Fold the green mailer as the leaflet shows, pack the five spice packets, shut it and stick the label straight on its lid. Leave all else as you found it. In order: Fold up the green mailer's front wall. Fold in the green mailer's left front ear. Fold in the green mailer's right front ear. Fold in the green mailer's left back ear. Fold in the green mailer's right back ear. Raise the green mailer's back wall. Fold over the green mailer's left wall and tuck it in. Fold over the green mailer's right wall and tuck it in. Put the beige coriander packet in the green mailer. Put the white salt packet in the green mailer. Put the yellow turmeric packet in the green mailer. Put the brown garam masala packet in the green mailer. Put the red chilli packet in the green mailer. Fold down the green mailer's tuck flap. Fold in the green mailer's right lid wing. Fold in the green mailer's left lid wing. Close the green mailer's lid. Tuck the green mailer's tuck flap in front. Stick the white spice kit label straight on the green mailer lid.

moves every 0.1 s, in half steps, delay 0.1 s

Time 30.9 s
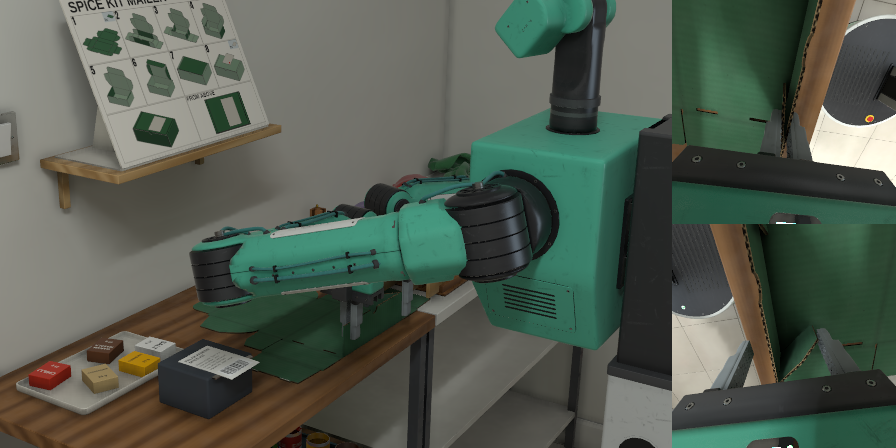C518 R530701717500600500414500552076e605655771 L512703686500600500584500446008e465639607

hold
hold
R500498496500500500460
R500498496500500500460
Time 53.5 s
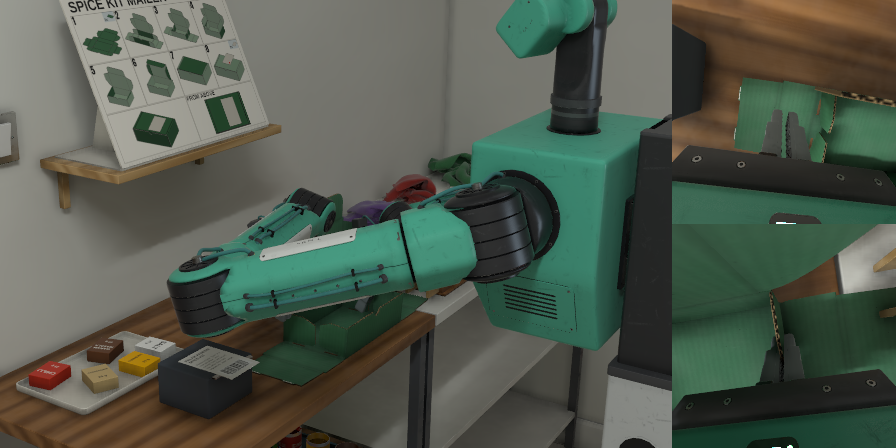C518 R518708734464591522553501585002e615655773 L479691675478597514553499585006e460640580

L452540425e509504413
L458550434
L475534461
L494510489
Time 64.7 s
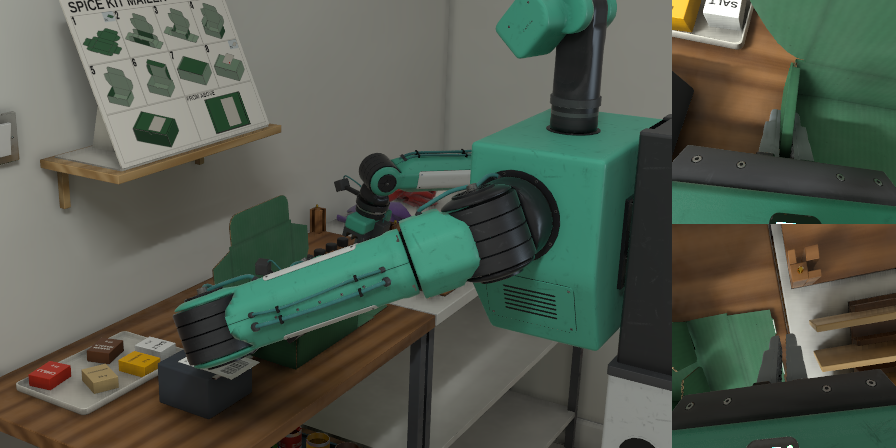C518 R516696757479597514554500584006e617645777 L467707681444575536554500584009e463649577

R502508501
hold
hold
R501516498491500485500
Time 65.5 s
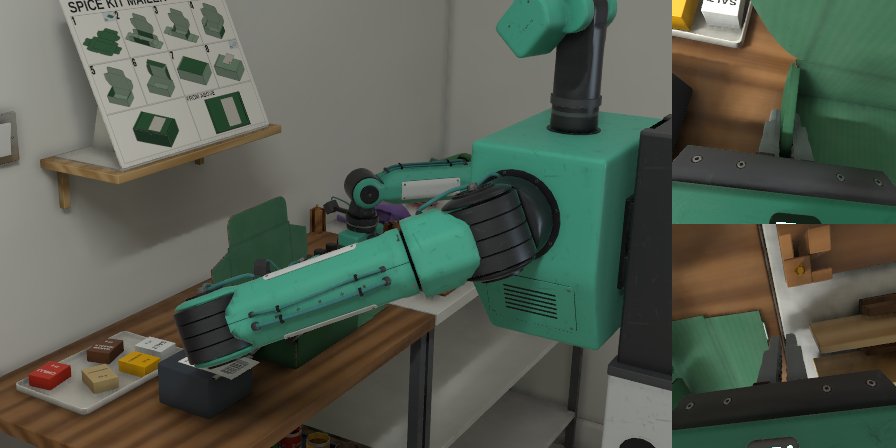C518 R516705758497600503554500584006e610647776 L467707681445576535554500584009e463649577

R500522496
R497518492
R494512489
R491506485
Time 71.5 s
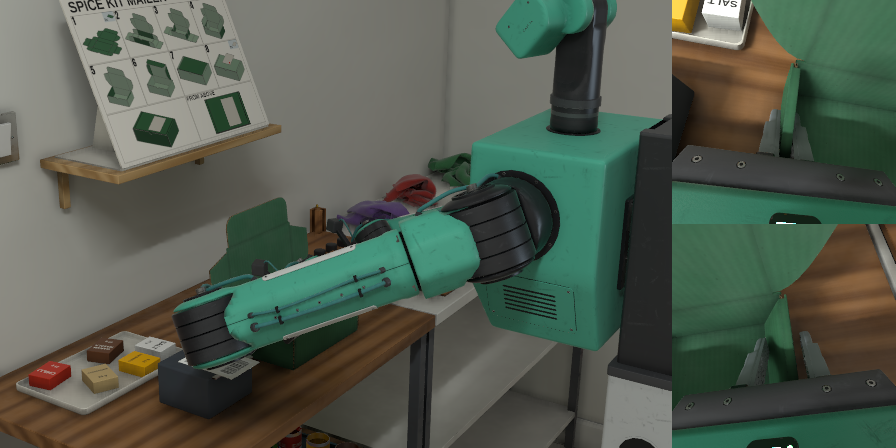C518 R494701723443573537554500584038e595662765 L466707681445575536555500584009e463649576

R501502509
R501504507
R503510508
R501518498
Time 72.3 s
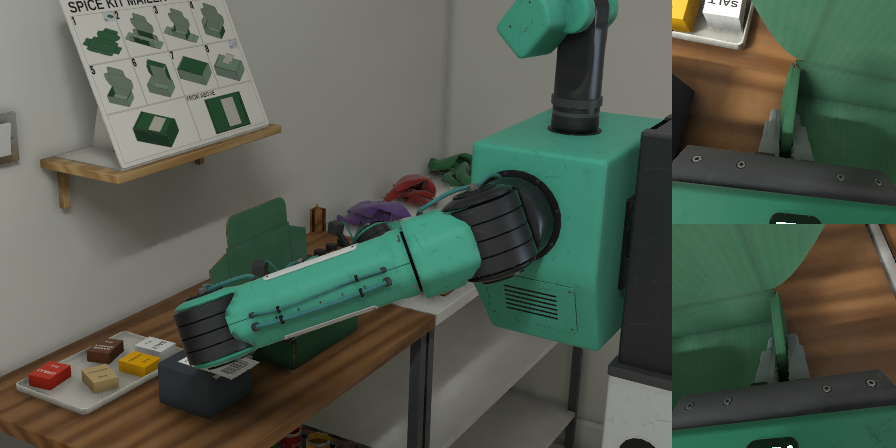C518 R494704725442573537554500584010e596663765 L466707681445575536554500584009e463649576

R501532498
R500532500
R500534500
R500536500502500501500
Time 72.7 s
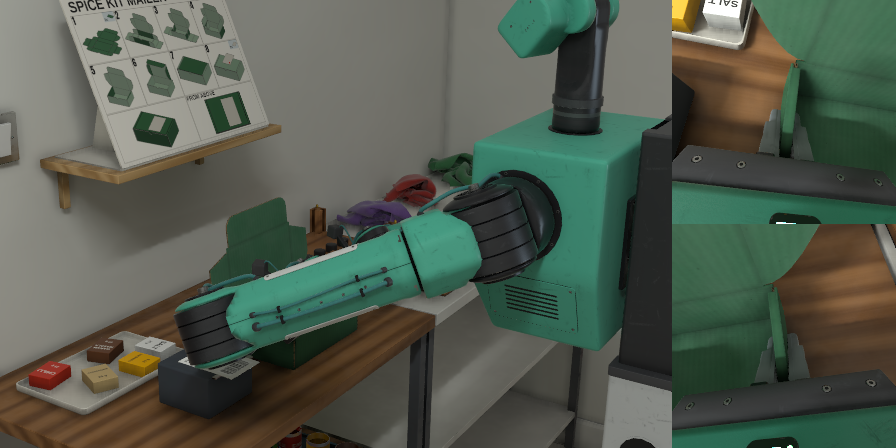C518 R494705725443574536554500584010e597664765 L466707681445575536554500584009e463649576

R500536500
hold
hold
R497516501 L501502503
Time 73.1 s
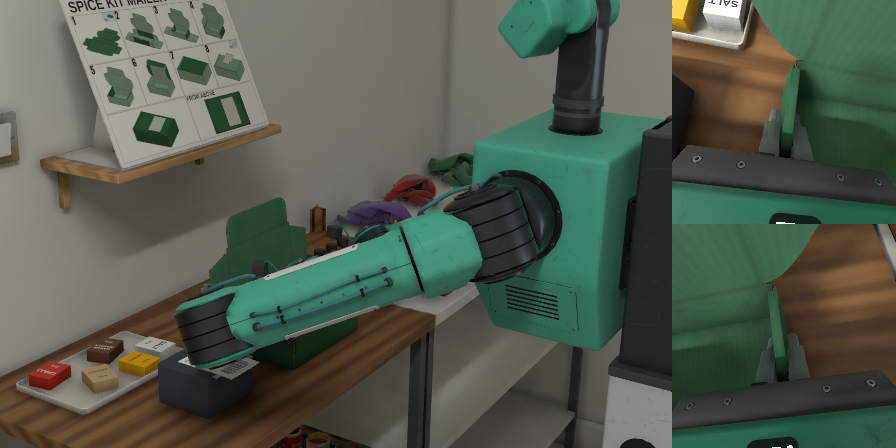C518 R494705725444575536554500584010e596664764 L466707681445575536554500584009e463649576

R499500502e500498500 L501498503
R504496511e508494506 L506498511
R509496519e518492510 L513498521
R514498523 L518500525
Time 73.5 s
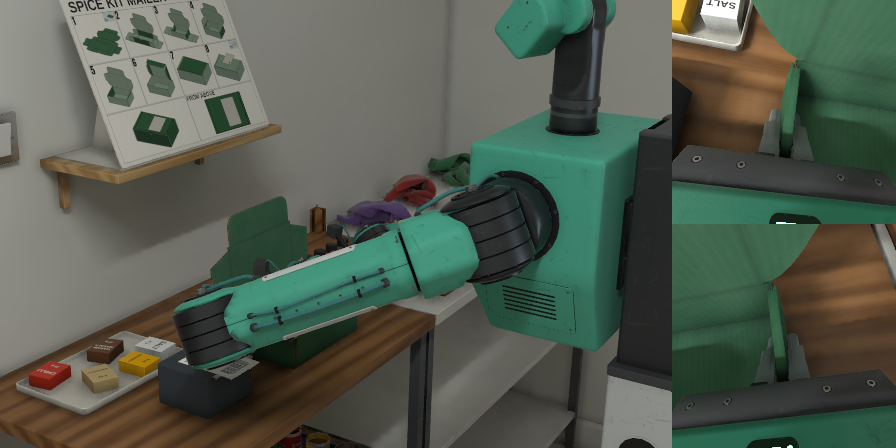C518 R495705726444575536554500584010e597663765 L467707682444575536554500584009e463649577

R515498522 L518500523
R510500513 L513502514
hold
hold
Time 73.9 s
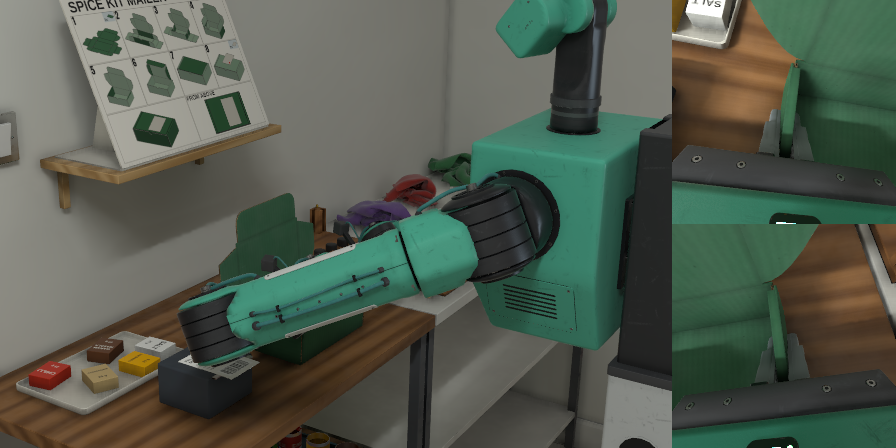C518 R497705730443574536554500584009e601661767 L469707686443574536554500584009e464651582

R500498500502500501540 L502500501504500502540
R500492500502500501540 L504490500503500503540
R506478496496502494538 L514454493501500503540
R510460491489502485500 L523416482500500500524e485462494
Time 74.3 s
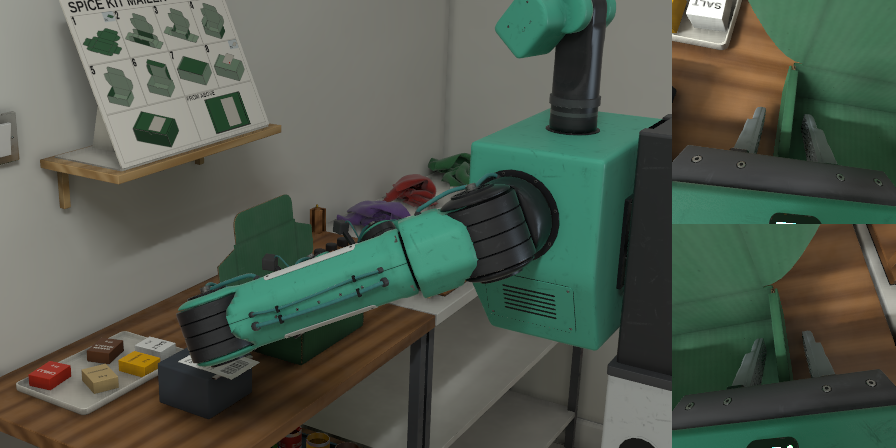C518 R497704730444575536554500584050e601661768 L470705686443574537554500584049e464651582

R514452488487500479500 L517406466495506496500e480442476
R515452491487500479500 L504416450489512489500
R515454491487500479500 L477448431485514485500
R517456490487500479500 L451478420483516484500
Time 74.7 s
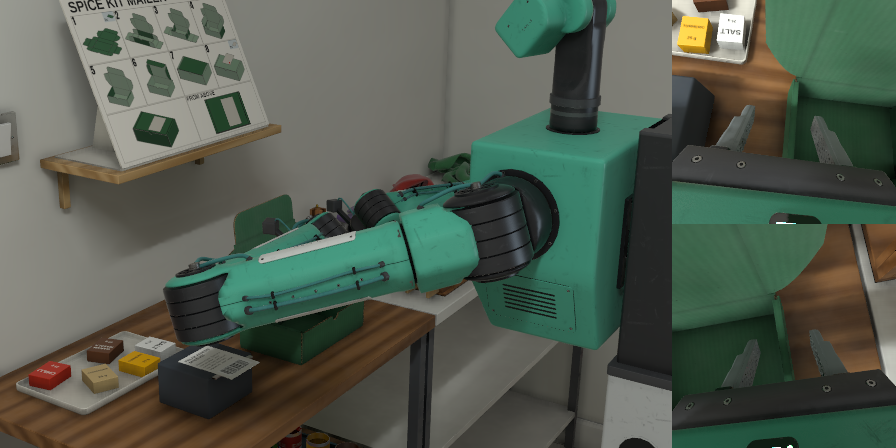C518 R500694728456585529554500584060e598655769 L472686677450579536559501581067e460640576

R522458494487500479500 L429490426484516482500e503456401
R529464497487500479500 L415490440484516482500e506454426
R535472504487500479500 L407490464483516484500
R541480511485502478500 L400492485483516484500
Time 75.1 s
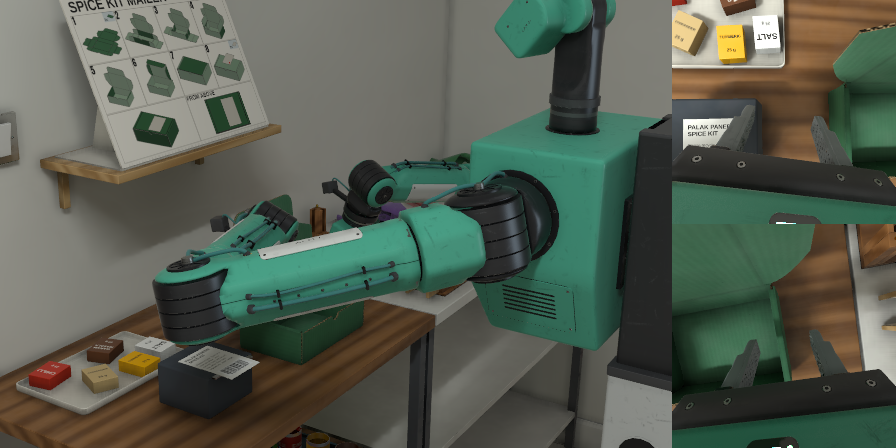C518 R507685727472594519554499584060e596649772 L452684662467589530570503571067e461628554

R546488515485502478500e520482513 L398500495483516484500
R546494515487500479500e522482514 L399510496483516484500
R546496513487500479500 L404522485483514484500
R546496513486500481500 L409530470485514485500
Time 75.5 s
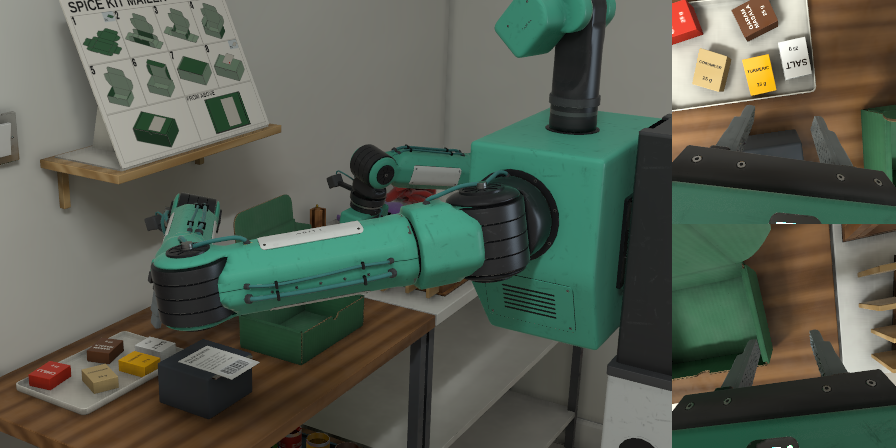C518 R517683731488599508554500584060e601646774 L429687660482596521578501562067e459626559

R546494515486500481500 L410534461484516487500
R546494513488500482500 L411536460486514487500
R546496513494500489500 L413536460491508492500
R542496514 L420534464e500510526
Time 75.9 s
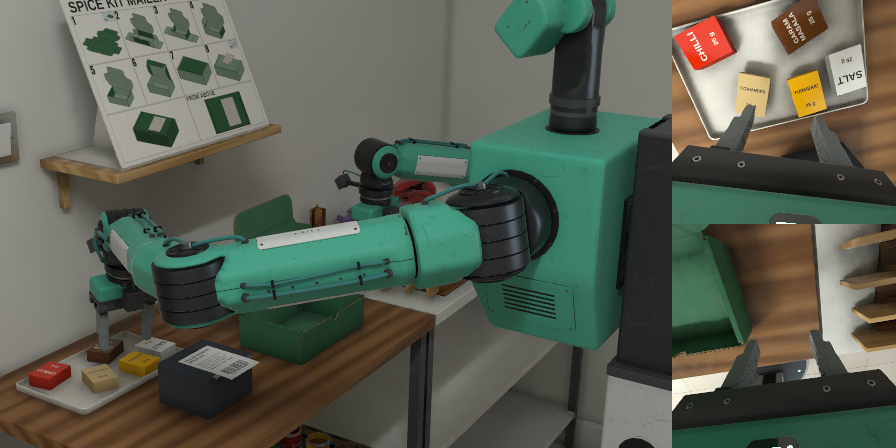C518 R526682734500600500554500584060e608644776 L409695652494599512584498554067e459629565

R529496508 L451520477
L484504491
hold
hold
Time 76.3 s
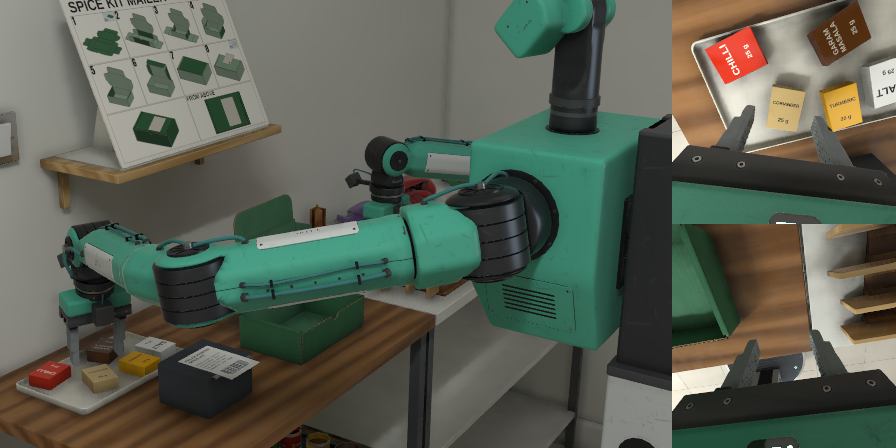C518 R530682735500600501554500584060e612644777 L402697649494599512584499554067e459629567

hold
hold
L503496499
R502500501 L504496500
hold
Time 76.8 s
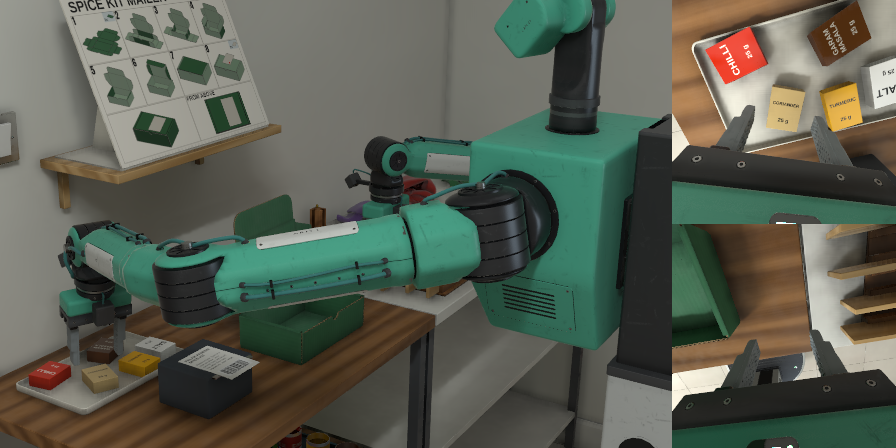C518 R530682735500600501554500584060e612644777 L402697649493599512584499554067e459629567

hold
hold
L504522500
L507542503
L507540503
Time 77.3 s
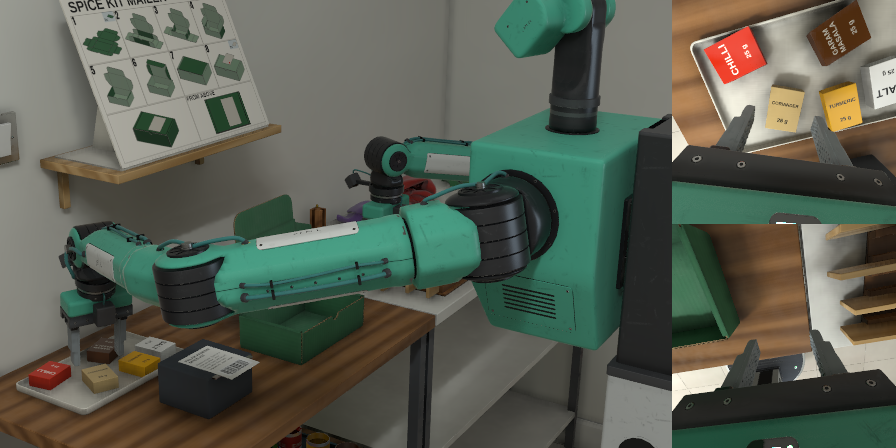C518 R530682735500600501554500584060e612644777 L403701649493599512584499554067e459631567

L504528500
L503522499
L503518499
L501510498
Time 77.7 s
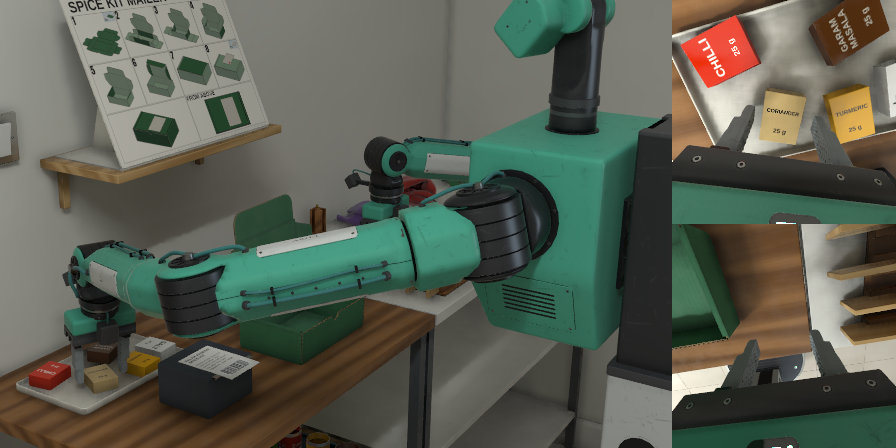C518 R530682735500600501554500584060e612644777 L404708650493599512584499554067e459634568

hold
L503498499
hold
L503498499500500500464
hold
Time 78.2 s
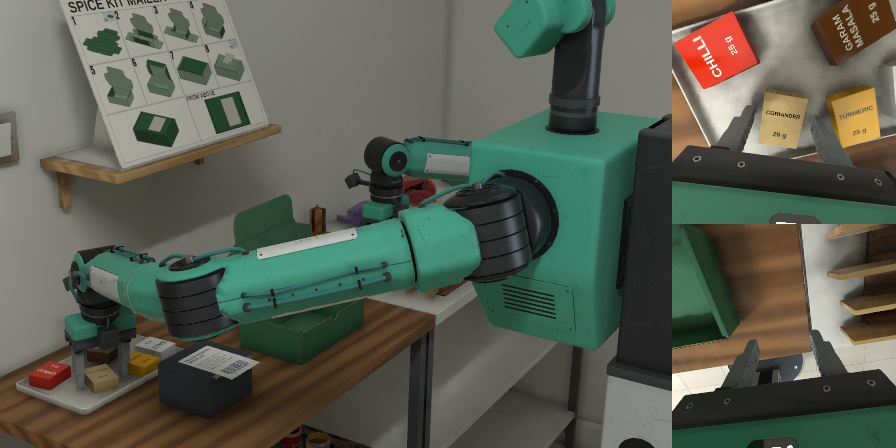C518 R530682735500600501554500584060e612644777 L403709650493599512584499554067e460634568

hold
hold
L503492499
L503470499
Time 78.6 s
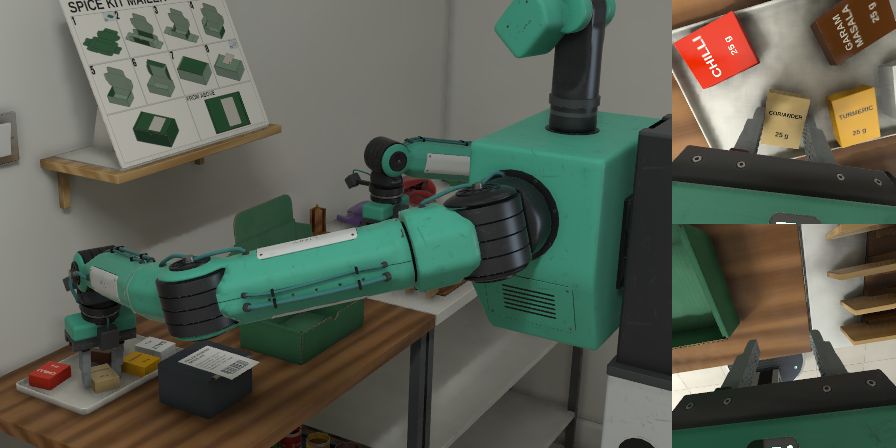C518 R530682735500600501554500584060e612644777 L403709650493599512584499554043e459634568

L506444501e494470498
L530426511
L560426523
L584440534500496500500
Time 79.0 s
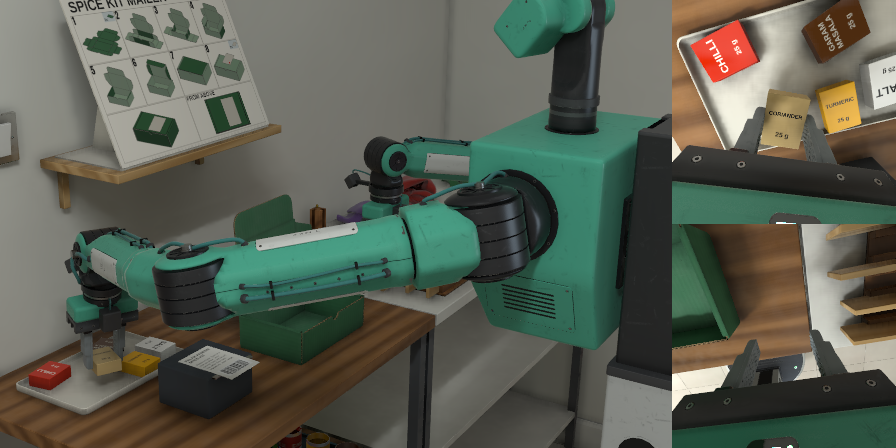C518 R530682735500600501554500584060e612644777 L408696651493599512584499554043e459627565

L597452542500490500500
L604462542500488500500
L608464538501486498500e496486514
L611474519501486498500
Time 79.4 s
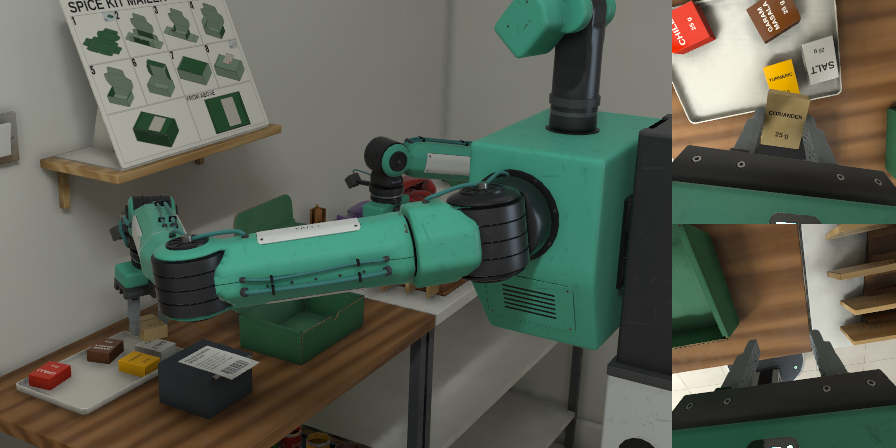C518 R530682735500600501554500584060e612644777 L429686660491599512580500561043e458624564

L616484504501486498500
L618496505501486498500
L616506519500486500500
L604510547498486499500e495512563
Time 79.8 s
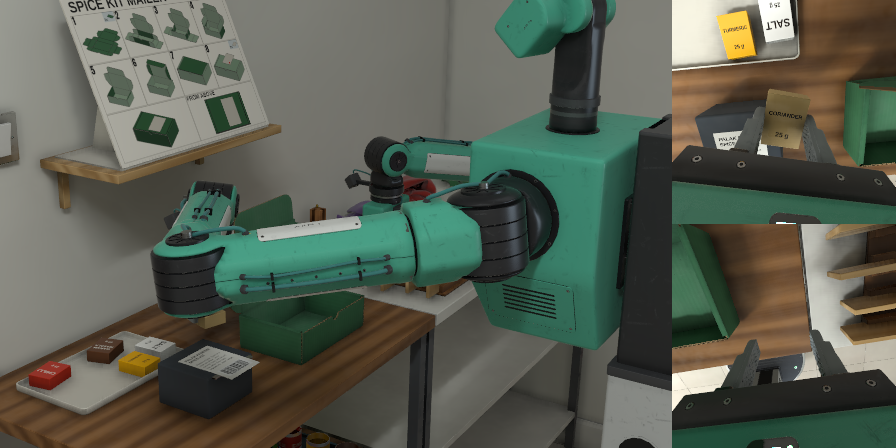C518 R530682735500600501554500584060e612644777 L455684663490599511572499569043e458625565

L589510571499486497500e494508589
L574506586501486498500
L564502595500486500500
L561500600500486500500
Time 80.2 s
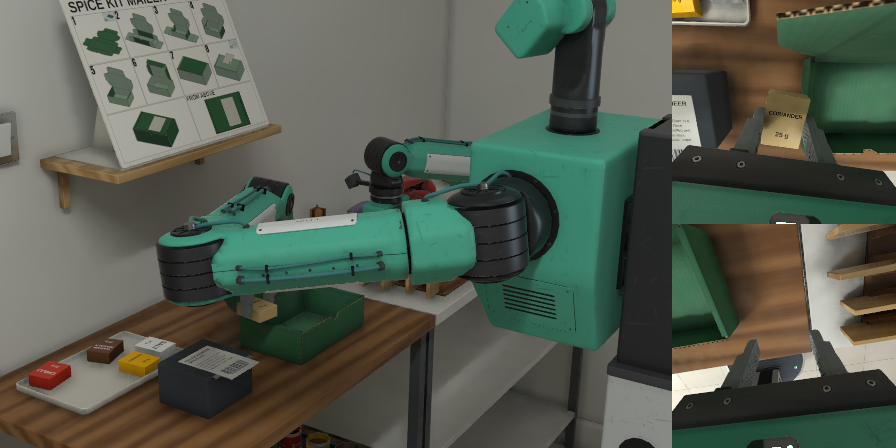C518 R530682736500600500554500584060e612644777 L473686679490599509564500577043e458627587

L561500600502486501500e522510616
L560500600502486501500e528504612
L557502601503488499500e535504611
L545510602
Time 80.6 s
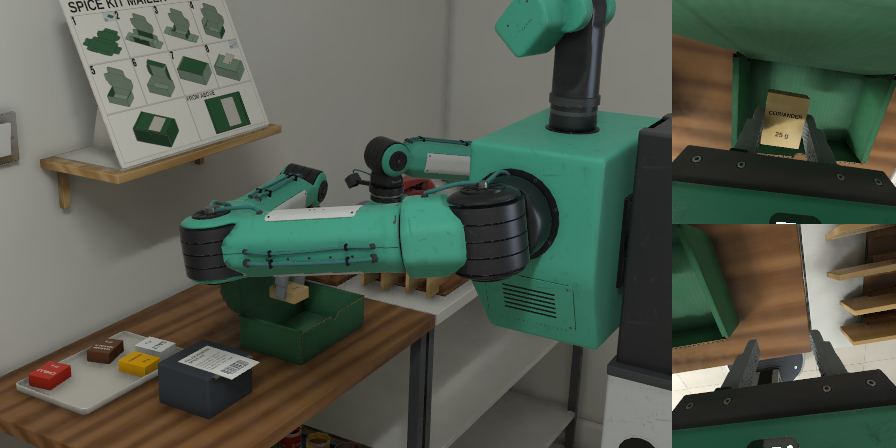C518 R530682736500600501554500584060e612644777 L485686700489599508556500583043e463628607

L531516596
L514512558
L504502517502500501500
hold
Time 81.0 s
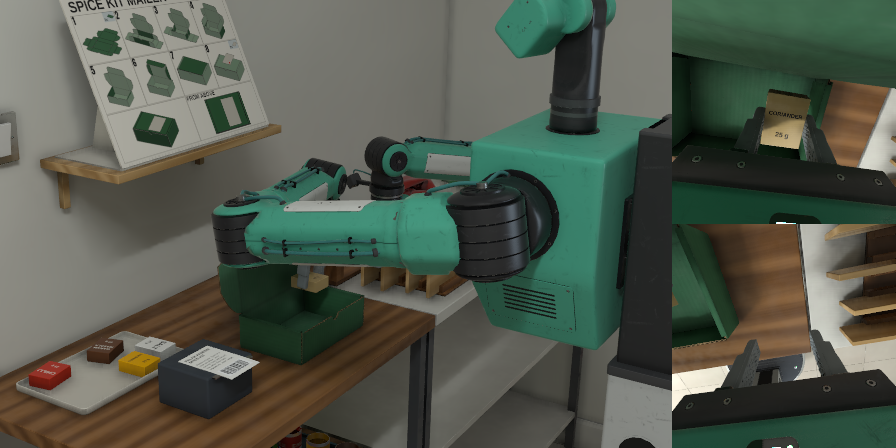C518 R530682736500600500554500584060e612644777 L492689719489599507554500584043e471631626

hold
hold
hold
L499498497
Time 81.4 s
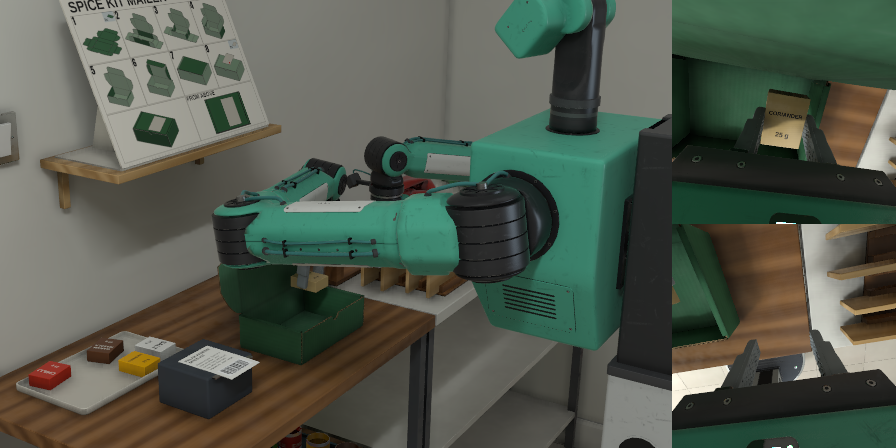C518 R530682735500600501554500584060e612644777 L492689719489599508554499584043e471631626

hold
hold
hold
L499498497
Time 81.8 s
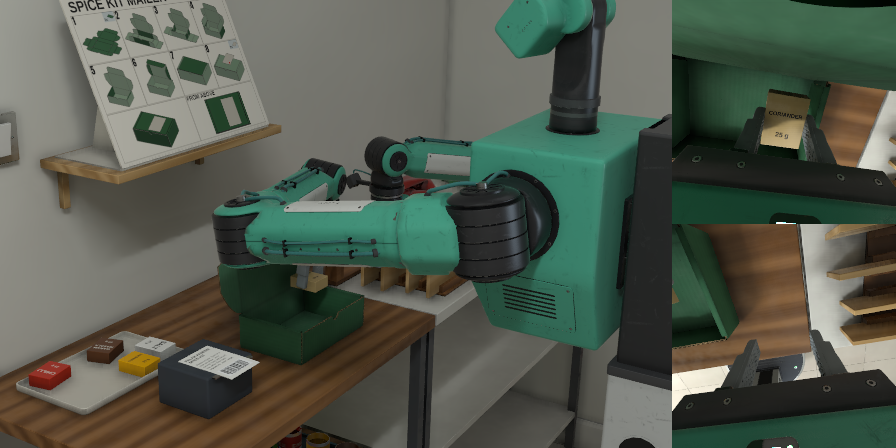C518 R530682736500600500554500584060e612644777 L492689719489599508554499584043e471631626

hold
L499516497
L497546497500498500500
L494564498
L496566498e510532502
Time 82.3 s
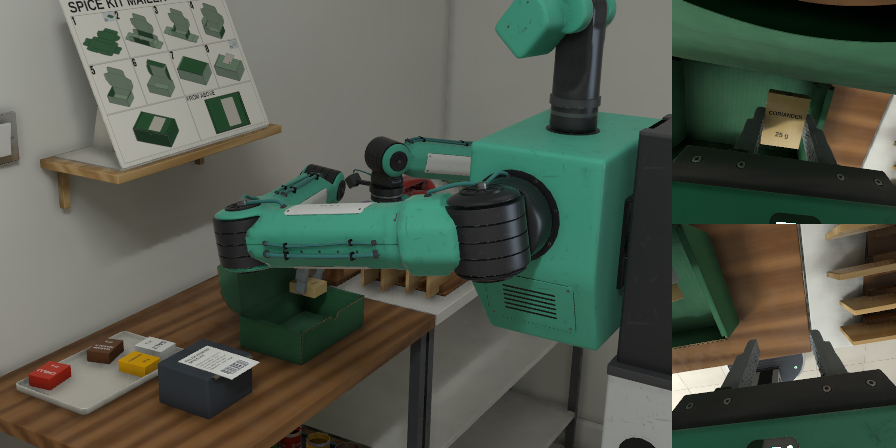C518 R530682736500600500554500584060e612644777 L491694719489599508553499585043e472633626

L501554498e509522504
L502538496
L502524496
hold
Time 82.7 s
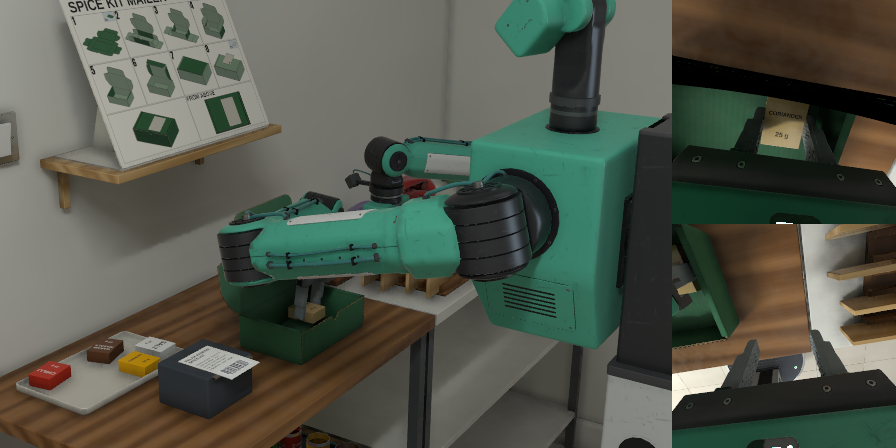C518 R530682736500600500554500584060e612644777 L491707719489599508553500585043e473639626

hold
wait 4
L502498496
hold
hold
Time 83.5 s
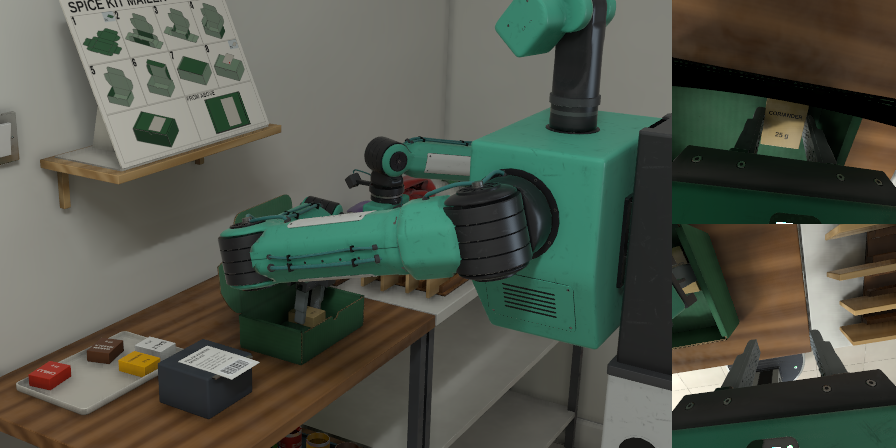C518 R530682736500600500554500584060e612644777 L491708719489599508553499585043e473640626

hold
L501498498500500500515
L501498498500500500508
hold
hold
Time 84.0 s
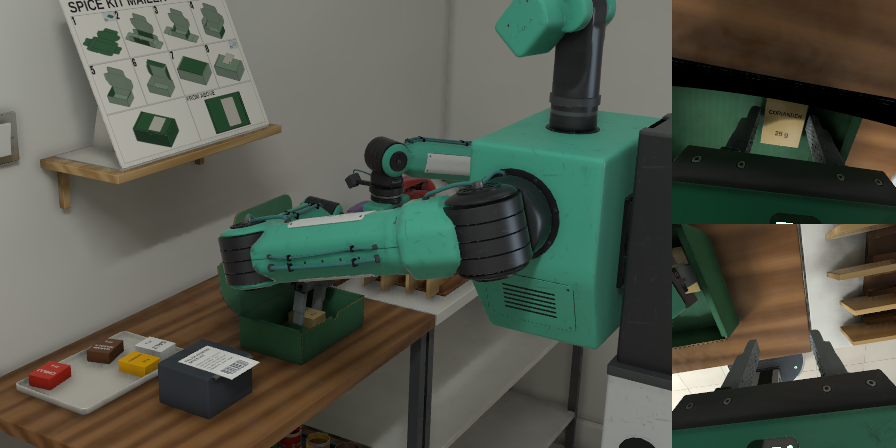C518 R530682736500600500554500584060e612644777 L491708719489599508553500585051e473640626

L502470494
L506422492
L503396477500508500500
L493406451500520500500e466448457
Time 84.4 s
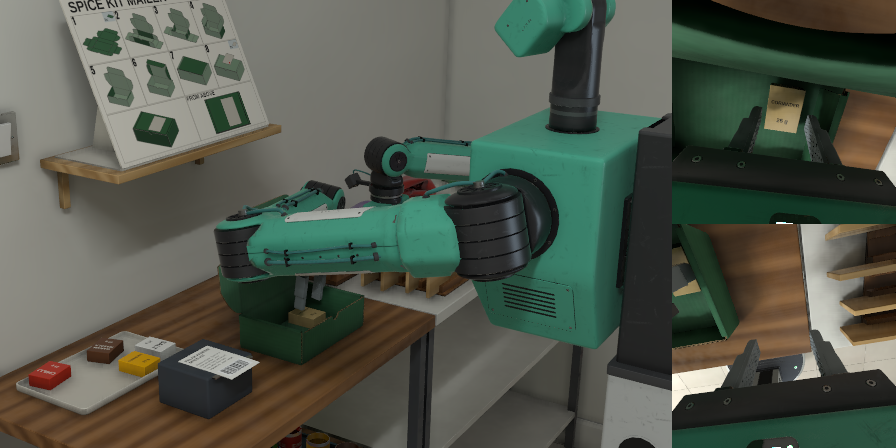C518 R530682736500600500554500584060e612644777 L492697718489599508554499584051e472636625

L476434424500532500500e457458427
L464470402500542500500e457482401
L458494390500546500500e462494386
L457500386498546499500e469494380
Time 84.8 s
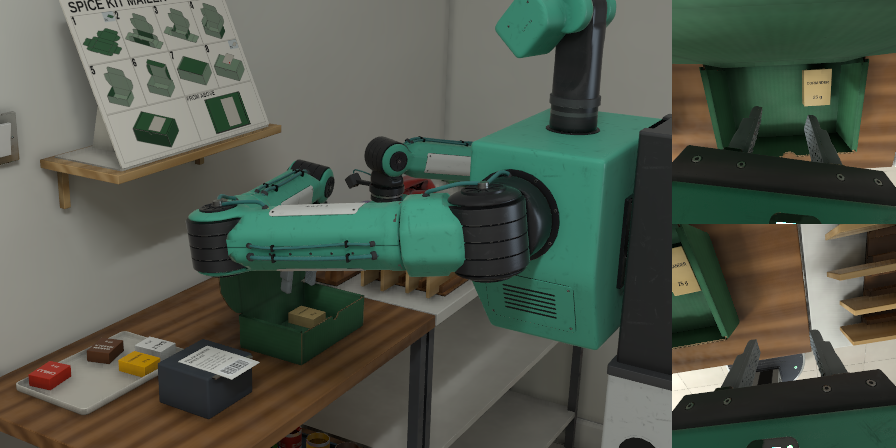C518 R530682736500600500554500584060e612644777 L486686701491599511574499567051e463628610

L459500387497546501500e477492377
L457498388499548502500
L457498388500548500500
L457500388498546499500
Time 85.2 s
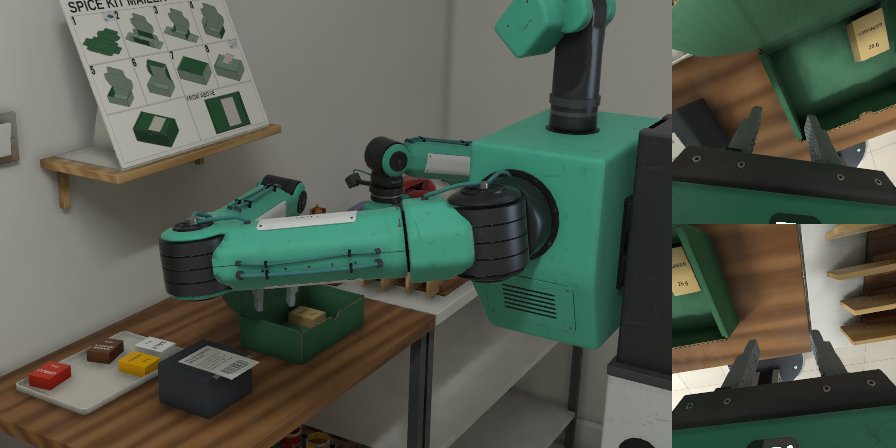C518 R530682736500600500554500584060e612644777 L476685676495599514593500536051e458626582

L449498395497546501500
L436494412497546501500e513482410
L417492445498548499500
L401488492500548500500
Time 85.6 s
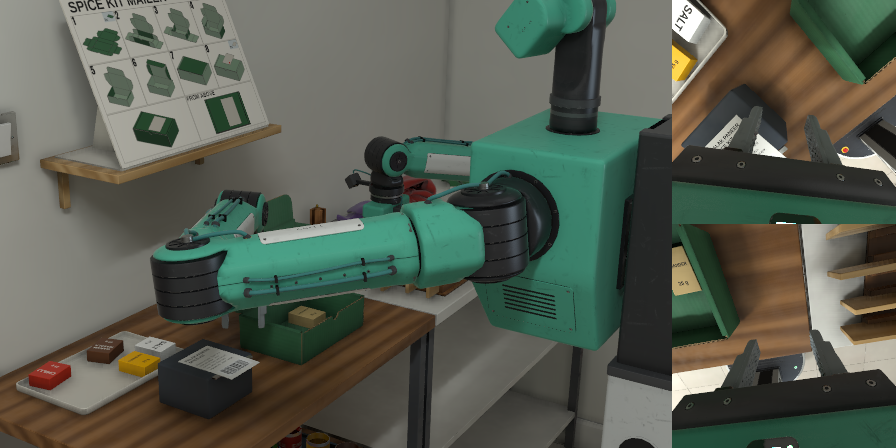C518 R530682735500600501554500584060e612644777 L463685655500599514600500501051e460623557

L397492532500546500500
L398498554499546502500
L405512564499544502500e488506595
L418532565499538502500e492510599
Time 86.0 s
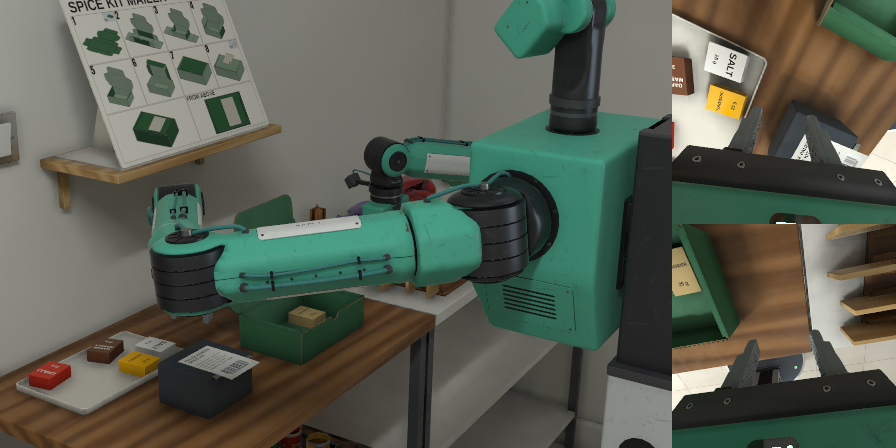C518 R530682736500600501554500584060e612644777 L439684663506599514594499465051e458623563

L425548568501526503500
L431558570
L450548557
L480524526
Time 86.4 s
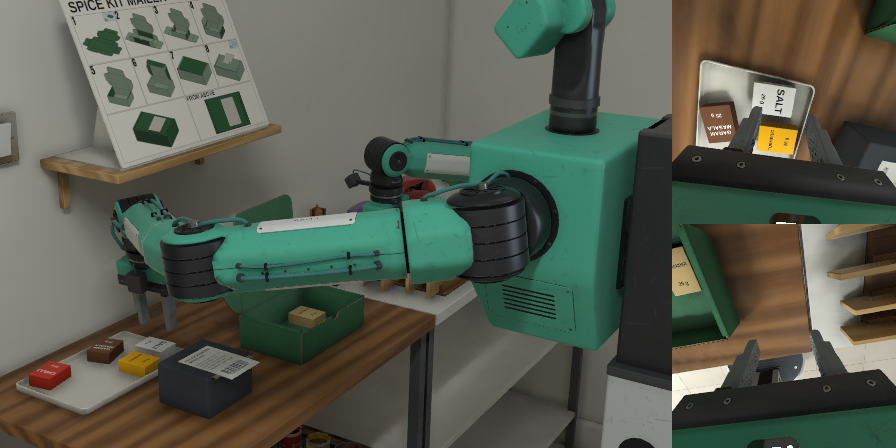C518 R530682736500600501554500584060e612644777 L422696679508599513587499451051e459629589

hold
L503498497
L503500497499500502500
L503506499499500502531
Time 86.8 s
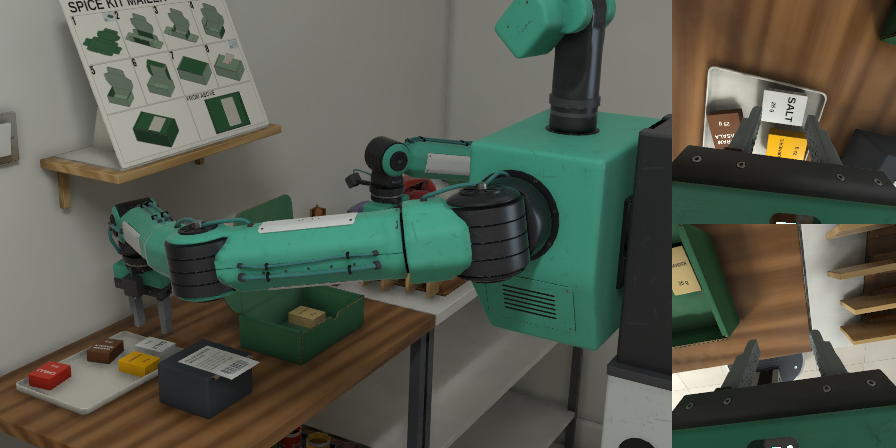C518 R530682735500600501554500584060e612644777 L422697679507599513587500451051e459629589

L502516501500498500500
L503524499
L505524498500498500500
L503524497
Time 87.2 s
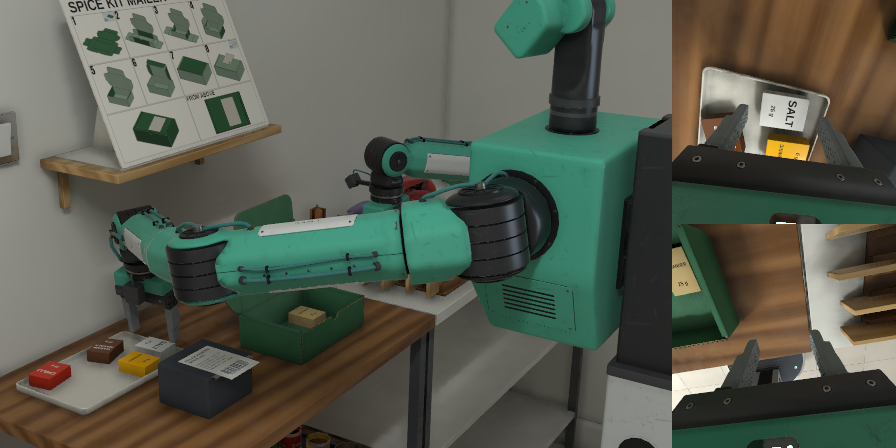C518 R530682736500600500554500584060e612644777 L422701679507599513588500452082e459631590

L503524497
L503522499
L503520499
L501516498
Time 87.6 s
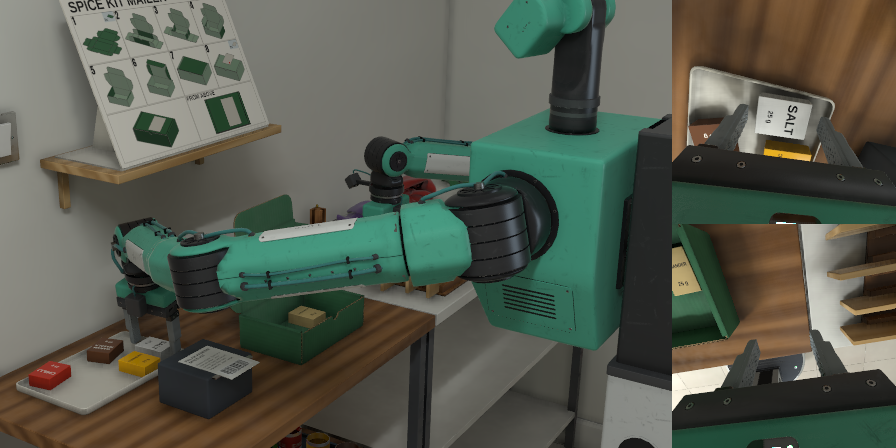C518 R530682735500600501554500584060e612644777 L422707679507599513588500453082e460634590

hold
hold
hold
hold
L503498499500500500464
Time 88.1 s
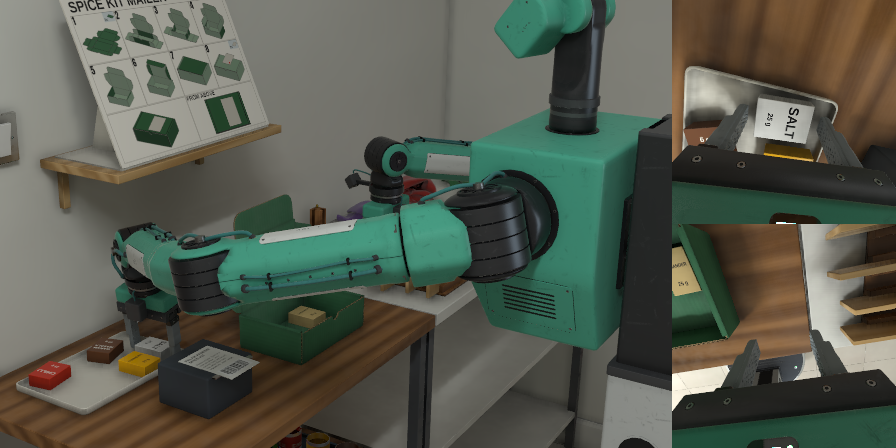C518 R530682735500600501554500584060e612644777 L422708679507599513588500453082e460635591

hold
hold
hold
L501492498
